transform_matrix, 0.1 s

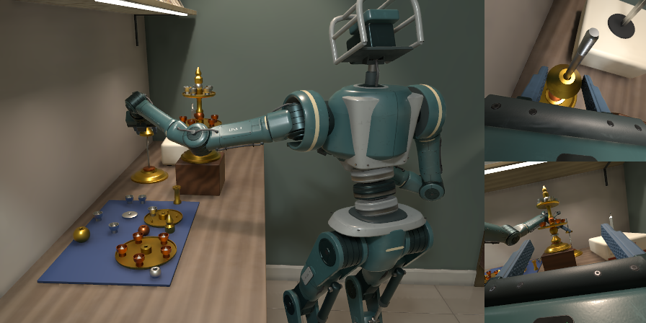R 305 75 212, 46 81 38, 87 -50 1, 110. L 581 616 196, 72 -20 -67, -27 -96 0, 55. Base. Camera -1004 775 577, 90 -32 -31, -33 -94 0
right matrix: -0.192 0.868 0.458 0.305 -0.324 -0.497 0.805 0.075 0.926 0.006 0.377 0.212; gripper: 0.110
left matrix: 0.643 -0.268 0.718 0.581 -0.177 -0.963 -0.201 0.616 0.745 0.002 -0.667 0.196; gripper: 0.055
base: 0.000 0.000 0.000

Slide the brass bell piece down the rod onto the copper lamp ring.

right matrix: -0.192 0.868 0.458 0.305 -0.324 -0.497 0.805 0.074 0.926 0.006 0.377 0.212
left matrix: 0.642 -0.268 0.718 0.581 -0.177 -0.963 -0.201 0.616 0.746 0.002 -0.666 0.149; gripper: 0.042
